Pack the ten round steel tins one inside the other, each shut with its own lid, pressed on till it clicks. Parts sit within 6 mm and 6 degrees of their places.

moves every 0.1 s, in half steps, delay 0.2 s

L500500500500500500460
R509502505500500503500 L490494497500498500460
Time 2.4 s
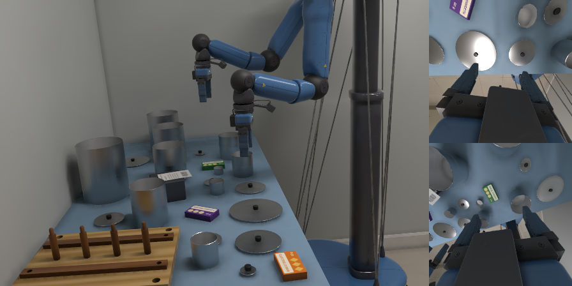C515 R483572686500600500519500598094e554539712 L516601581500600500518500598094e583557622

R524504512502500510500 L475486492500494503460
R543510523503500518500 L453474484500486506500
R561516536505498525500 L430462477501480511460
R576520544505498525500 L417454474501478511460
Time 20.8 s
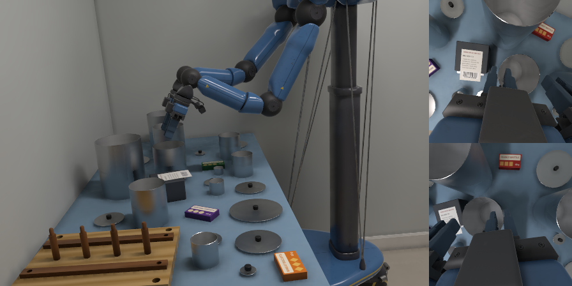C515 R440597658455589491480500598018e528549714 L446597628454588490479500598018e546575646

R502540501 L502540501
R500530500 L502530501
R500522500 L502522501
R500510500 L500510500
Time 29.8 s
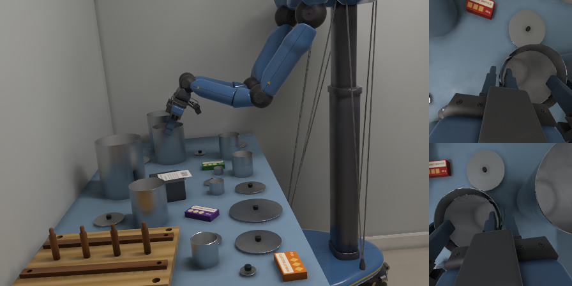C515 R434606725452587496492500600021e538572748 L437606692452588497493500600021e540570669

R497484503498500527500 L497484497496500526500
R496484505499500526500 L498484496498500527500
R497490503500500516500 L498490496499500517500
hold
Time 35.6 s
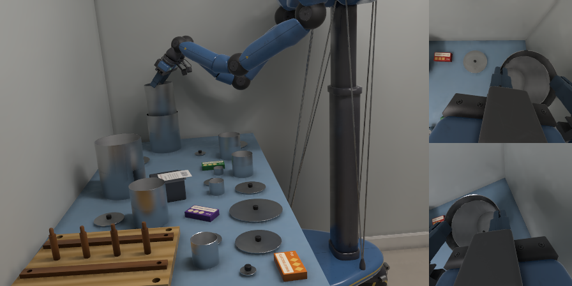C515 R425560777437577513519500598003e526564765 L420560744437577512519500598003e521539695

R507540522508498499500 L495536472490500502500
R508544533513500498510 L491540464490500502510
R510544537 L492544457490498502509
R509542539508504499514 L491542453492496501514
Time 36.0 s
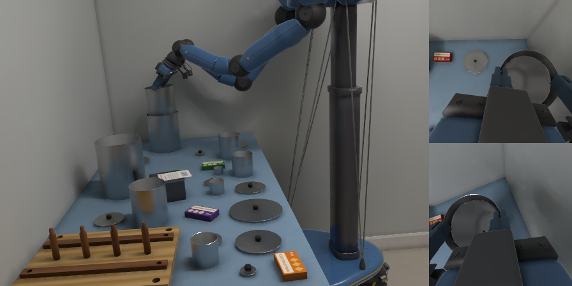C515 R426568777437576513517497598003e530567764 L420568744436576511520503598003e523542695

R509540539507504498500 L491540453492496501500
R509538536 L494540458
R509538536 L492540457
R508536528 L493538462
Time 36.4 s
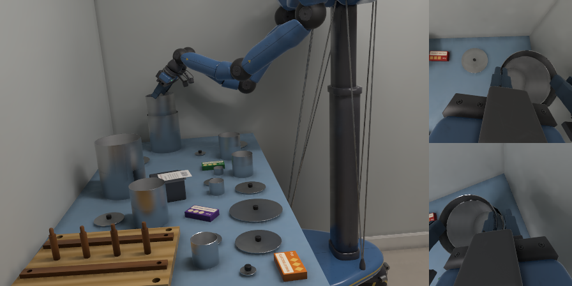C515 R426577779437577513517497599023e534570765 L420577742437576511520502598018e524545693

R508534525 L492536467
R508534525 L494536466
R506532526508504499504 L494534466
R506532526 L494532466492496501504
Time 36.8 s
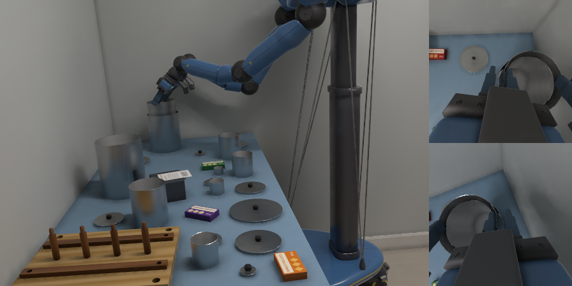C515 R426584779437577513517497599023e537572765 L420583741437576511521503598023e525547692

R508530525 L494532466
R508528525 L494532466492496501490
R506528526 L494530466
R506526526 L494528466
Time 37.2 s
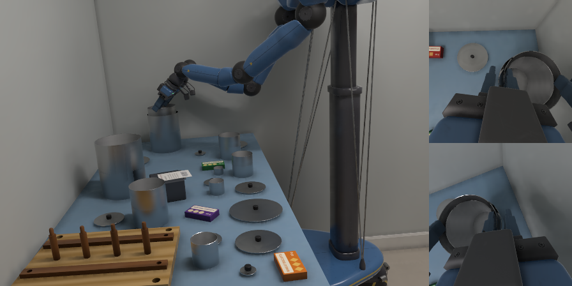C515 R427591779437576513517497598023e539573764 L420591741436576511521503598023e525548692

R508526525507504498490 L493528468
R508528525 L494528466
R508526528 L494526466490496502497
R508524528 L494526466
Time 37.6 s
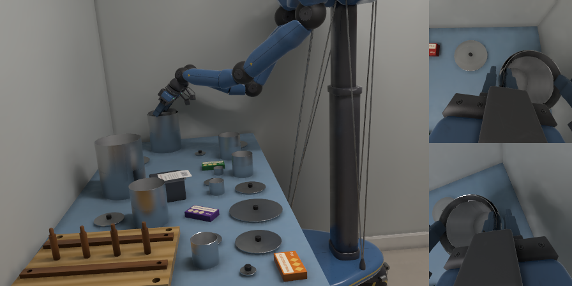C515 R427597779437576513517498599024e540574764 L420597741436576512521502598020e525547692

R508520528510504498497 L493522465
R506514526 L493516465492496501510
R505506515506504500500 L495508475496496499500
R501502498501502498500 L500504494498496499500
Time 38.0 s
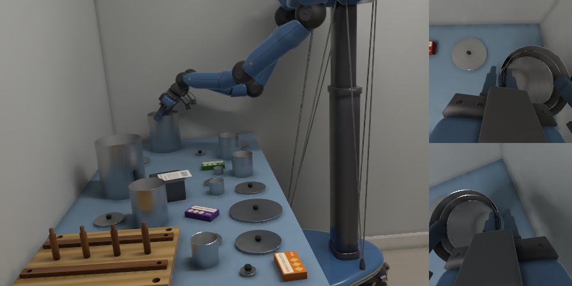C515 R427601780437576514517497598018e541575764 L420601741436576511520503598035e525547692

R498498490497502497500 L502500504500496497500
R498494487496502499503 L502496510503498497500
R499490489497500500500 L502490507503500500490
R501488496 L501486498
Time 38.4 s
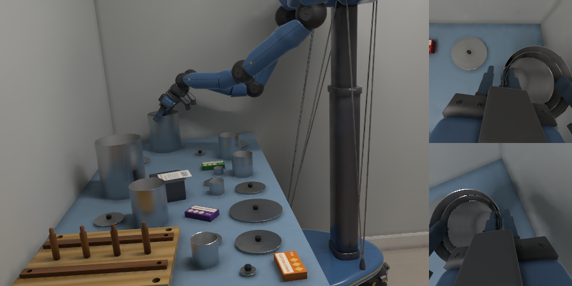C515 R426601778437577512519500598021e541574764 L420601742437577512519500598030e524546693

R502486501 L502486494
R503488503 L501488496
R502492501 L500494497
hold
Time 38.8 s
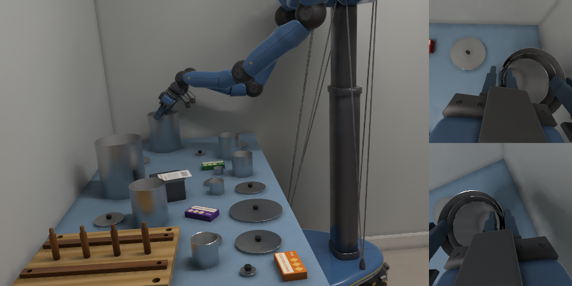C515 R427598778437577512518500598021e540574764 L420598742437576512519500598020e525547692

hold
R500500500500500500479 L500498500500500500479
hold
hold
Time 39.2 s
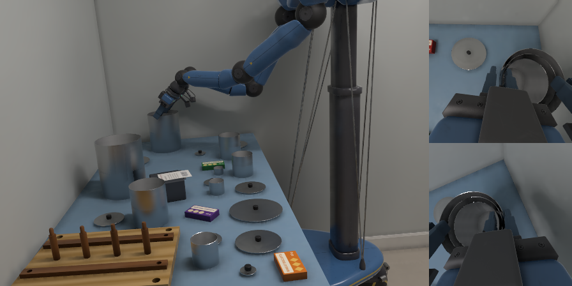C515 R427598778437577512518500598021e540574764 L420598742437576512519500598020e525547692

hold
hold
hold
hold
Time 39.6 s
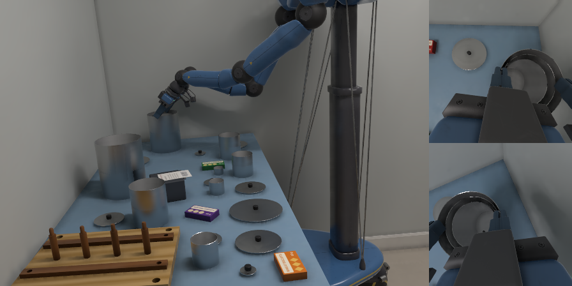C515 R427598778437577512518500598003e541574764 L420597741436576512518500598003e525547692

hold
R498486499 L504488501
R497472497 L504472501
R494452492500500503500 L504454495500500500500
R495442485499498504500 L506444487500498500500
R492426472499496504500 L506428474500496500500
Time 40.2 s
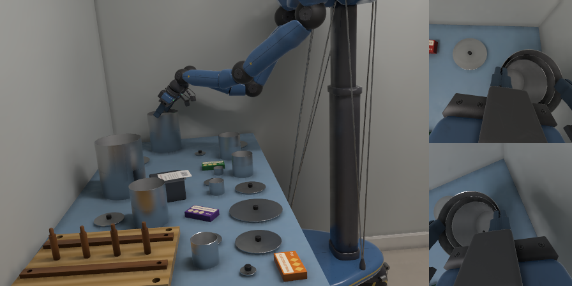C515 R427595778438578511517500598003e539573764 L419594741437577511517500598003e525547692

R488410461502494504500 L504414464502494501500
R487402457502492504500 L505408457502492501500
R486402454499490504500 L506406456500492500500
R486402454499490504500 L506404456500492500500
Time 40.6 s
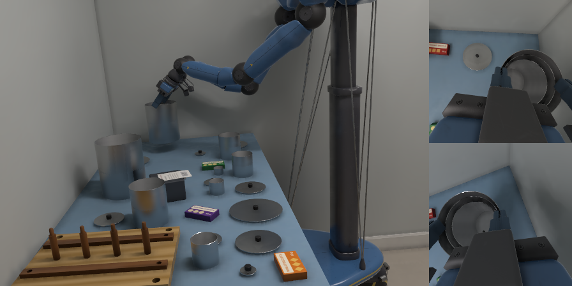C515 R425577770437578507511499599003e532569763 L420577733436577507511500599002e525549689

R486402454499490504500 L506404456500490500500
R488402453499490504500 L506406456500490500500
R488402453500492506500 L506406456502492501500
R488408456502492504500 L507412458502492501500
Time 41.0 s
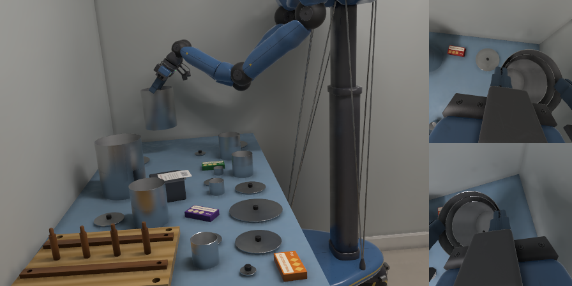C515 R422560762437578502503500600003e522561760 L420560724436577502504500600002e522546688

R490416460499494504500 L507420464500494500500
R493436471499496504500 L506438474500496500500
R496454480499498504500 L506458484500498500500
R498474490 L505476494
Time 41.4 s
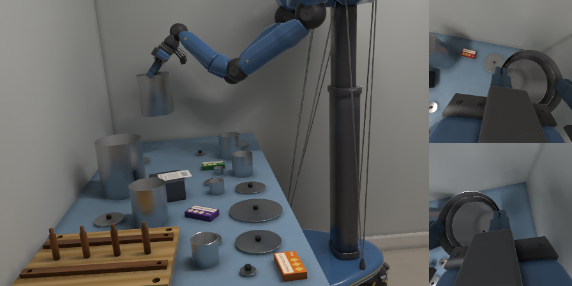C515 R420543753437578498497500600003e514553757 L421543715436577498497500600002e518542687

hold
hold
B500501500
B500506500
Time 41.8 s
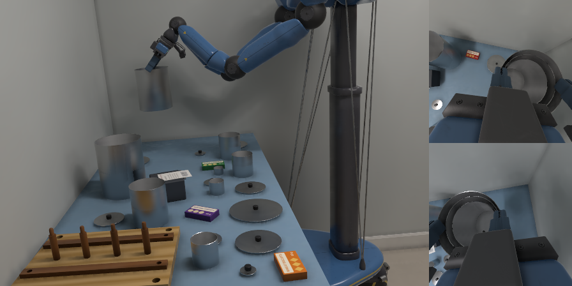C515 R420540751437577497495500600003e513551756 L421539714436576497495500600002e517541687

R501492498500502503500 B501516500
B501528500
B502539500
B502548500
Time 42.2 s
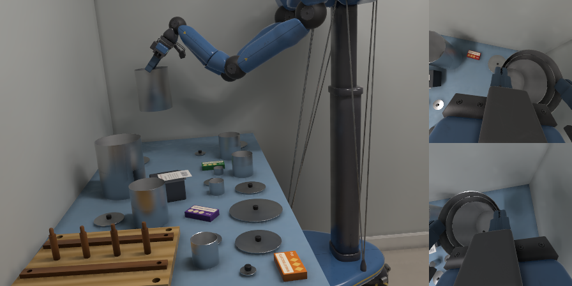C515 R420540744437577497495501600003e513551750 L421539707436577496495501600002e517541681

R499490486 B502555499
B502560499
B503562499
B503563499
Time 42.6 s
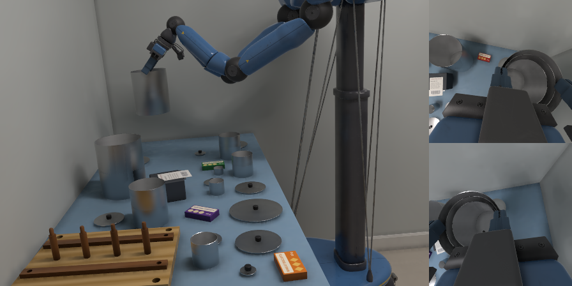C515 R419540721437577497495500600003e513551726 L420539684436577497495500600002e517541657

B502562499
B502559499
B502554500
B502548500
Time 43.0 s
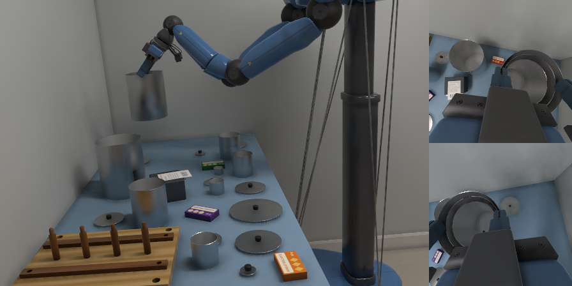C515 R419540694437577497496500600003e513551699 L420539657436577497496500600002e517541630

B502539500
B501528499
B501517500
B500507500
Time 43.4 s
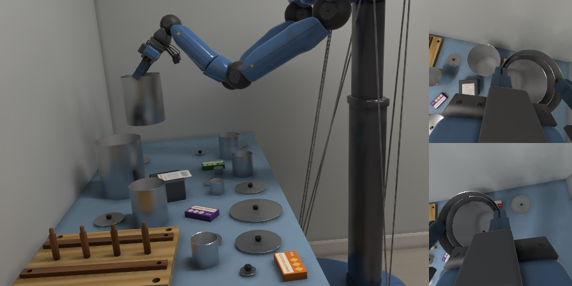C515 R419540674437577498496499600003e513551681 L420539637436577498496500600002e517541612

hold
hold
hold
hold
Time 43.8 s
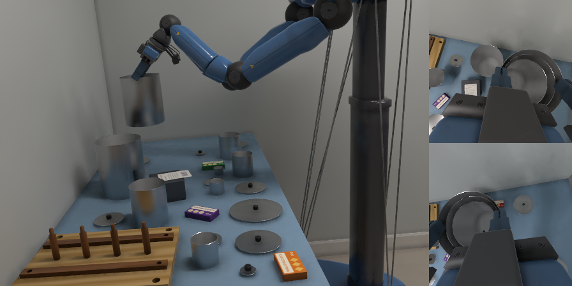C515 R419540676437577497496500600003e513551679 L420539638436577497496500600002e517541610

hold
hold
hold
hold
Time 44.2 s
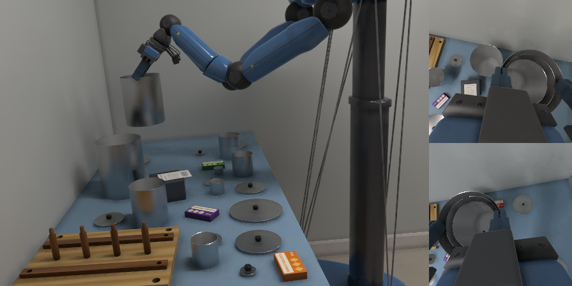C515 R419540674437577497496500600003e513551679 L420539637436577497496500600002e517541610

hold
R495492488500500500500 L495492488500500500500
R483488470 L483488470
R470480448 L470480448
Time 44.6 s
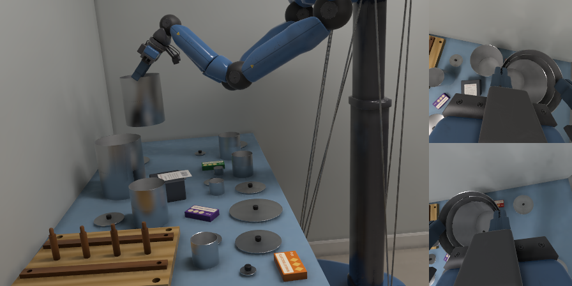C515 R418540673437578497495500600003e512550679 L419539636436577497496500600002e516540610

R462476434 L462478434
R458478422500500503500 L460480424
R458484422 L460486424
R463492429 L463494429
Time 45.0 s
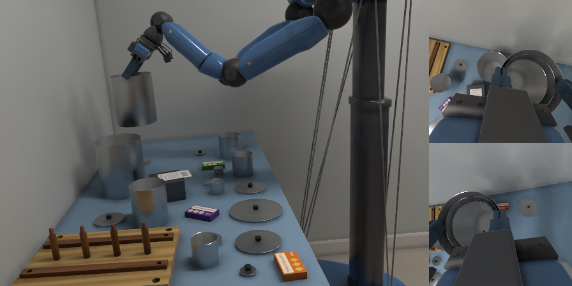C515 R410537661437578498496500600003e508543671 L411536623436577497496500600002e511537603

R467500437 L467502437
R470508446 L472510447
R475514452 L476516454
R481520463 L483522464
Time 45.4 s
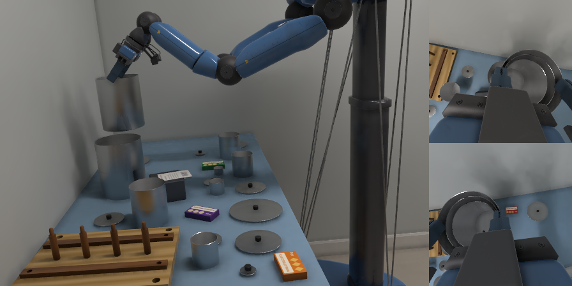C515 R401538645437577498496499600003e505535664 L401538607435576497495500600002e507534595

R488524474499502504500 L490526475
R495522488 L498526490
R500520497 L504524498
R503516503 L507520504
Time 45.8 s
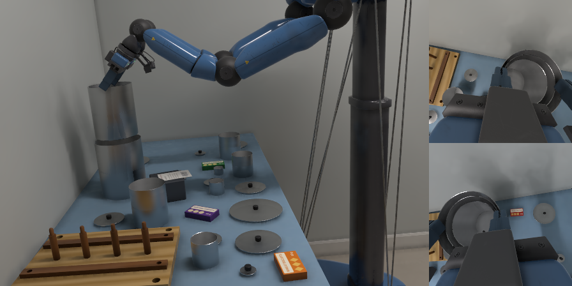C515 R397545640436577498496500600003e505534661 L398544602435576497495500600002e507535591

R504518501 L507520504
R503518500 L506520502
R503516500 L507518501
R503506500 L507510501
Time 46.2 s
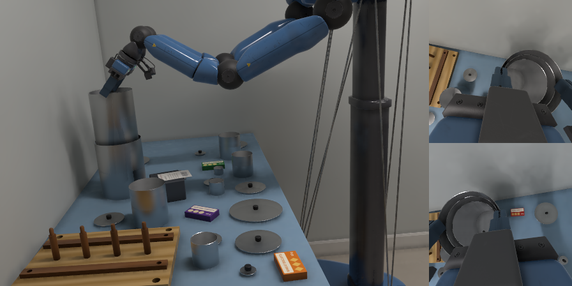C515 R398550640436577497496500600003e506536661 L399549603435576497495500600002e508538591

hold
hold
hold
R502508513506502502500 L506510492493502499500
R501526524512502502500 L507528480488502498500
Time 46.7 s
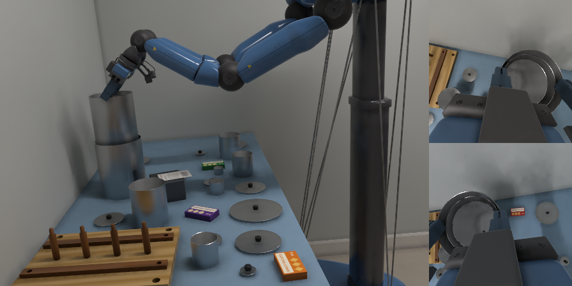C515 R398551640436577497496500600003e506537661 L399550602435576497495500600002e509539590

R500542534514502502500 L506544468484500497500
R499552544517502501510 L504552459481498497510
R498554551517504501500 L503554453484498500509
R499550554513506500514 L504550449487496500513
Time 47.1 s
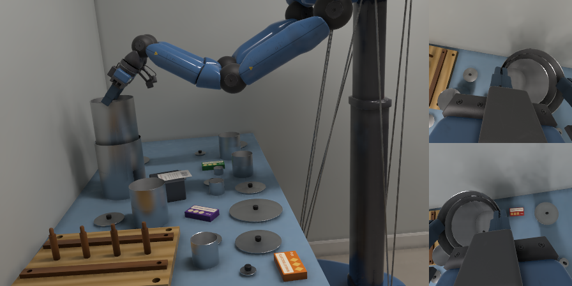C515 R398560640435576499494495600003e509541661 L399559603436576495498505600003e511542591

R499548557 L505546444
R502546541 L504544461
R501542543 L504542461
R499540541 L504540461
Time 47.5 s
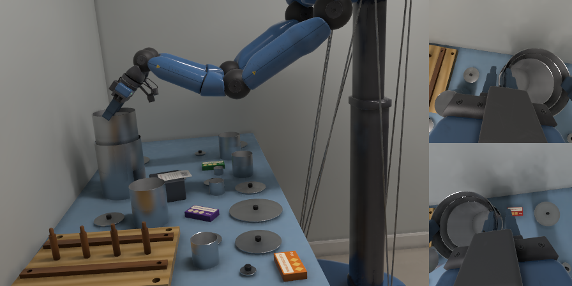C515 R398570642435576500494495600025e511545663 L399570600436576495499506600020e513546589

R500538540 L503538463
R500536540 L503536463
R500534540 L504534464
R500532540 L504532464
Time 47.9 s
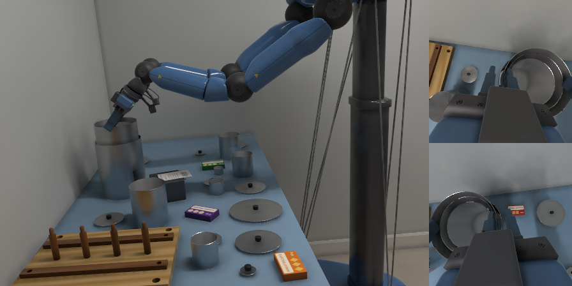C515 R398578643435576500494495600025e512547664 L399578600436576495499506600024e515548589

R500532540 L504530464
R500530540 L503530463
R500528540 L503528463
R500526540 L504526464
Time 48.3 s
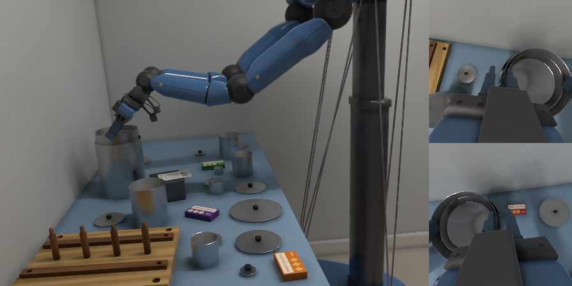C515 R398586643435576500494495600025e513548664 L399586600436576495498506600024e516549589

R500526540 L504524464
R500524540 L504524464
R500524540 L504524464
R500522540 L504522464
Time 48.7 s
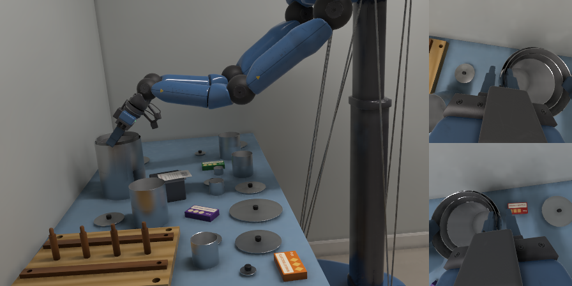C515 R398592643435576500494495600025e513548664 L399591600436576494498506600024e516550589

R500520540 L504518464
R500514537511506499506 L503512466490496499507
R501504524506506500500 L503504479496496499500
R502498510500504500500 L504498493500494500500
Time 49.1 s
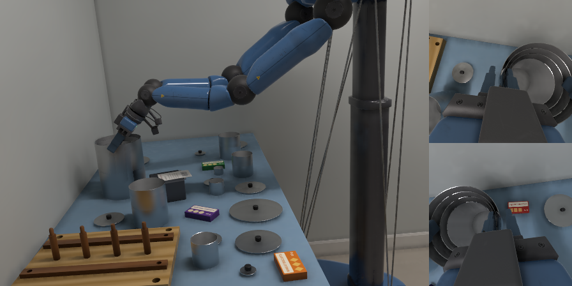C515 R398596643435576500494495600025e513548664 L399596600436576494498506600024e516550589

R502494501496504499500 L502496501503496500500
R502490494493502499500 L501492508508498499500
R502492494494500500500 L503492508
R504500498
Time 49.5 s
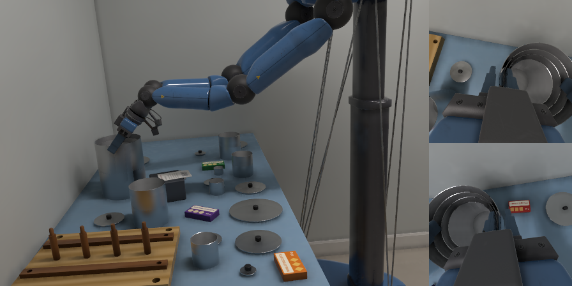C515 R397595642436576498496499600021e513548664 L399595601436576496496501600021e516549589

hold
hold
hold
hold
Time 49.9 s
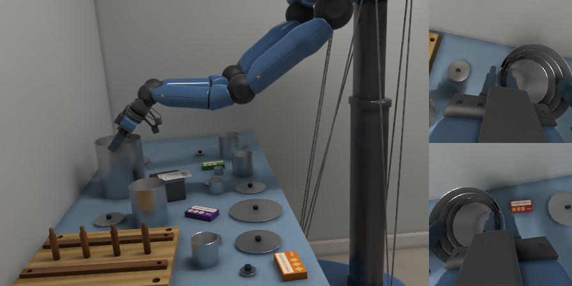C515 R398595642435576497496500600021e513548664 L399595602436577497496500600021e516550589

hold
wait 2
L500500500
L500500497
hold
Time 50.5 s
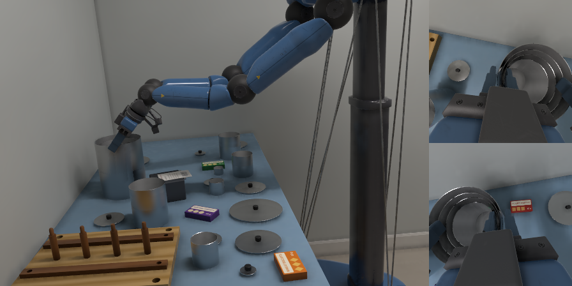C515 R398595642435576497496500600021e513548664 L399595602436577497496500600021e516550589

hold
hold
R500480500 L502480501
R500460500 L502462501500500500511
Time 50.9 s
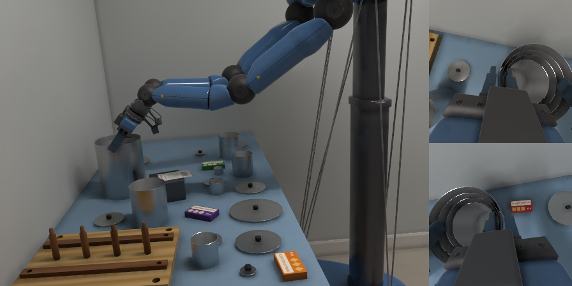C515 R398595642436576497496500600021e513548664 L399595601436577497496500600021e516550589

R502450501 L500450500
R504452501 L503450497
R516468503500500497500 L510466488
R533488507500500494500 L521490476500500497500
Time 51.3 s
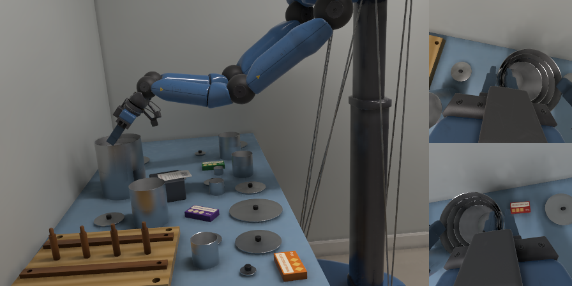C515 R398586642435576497496500600021e513548664 L399586601436577497496500600025e516549589

R562502516501500490500 L537506453501500493500
R587508521500500487500 L553514435502498491500
R601512526500500484500 L564520425501498490500
R609512527501500483500 L566524422499500489500
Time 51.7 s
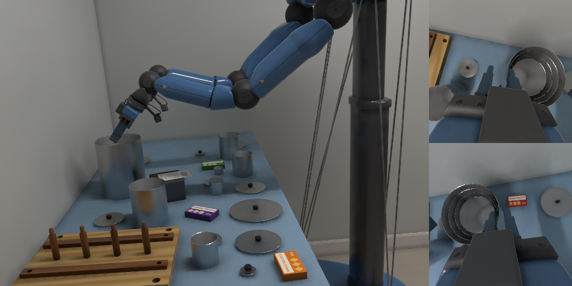C515 R411585645441581497495500600021e521558666 L407586592439579497495500600032e521556584

R609514527501500483500 L566526420501500490500
R607516528501500483500 L566526420502498488500
R607520528501498483500 L565526421500498487500
R607522525500498484500 L565526421499498486500
